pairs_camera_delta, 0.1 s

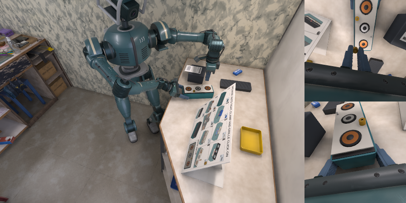R 233 -58 1132, 91 28 30, -1 74 -67, 80. L 329 -142 986, 5 67 74, 23 -73 64, 12. Base. Camera 830, -6 -67 -74

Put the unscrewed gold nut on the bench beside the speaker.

R: position x=+0 y=+1 z=+0 rotation rx=+0.0 ry=+0.4 rz=-0.4 grip=-10 | L: position x=+2 y=+43 z=+11 rotation rx=+0.9 ry=+16.9 rz=+18.4 grip=-4 | base forward=+0 left=+0 turn_left=+0.0
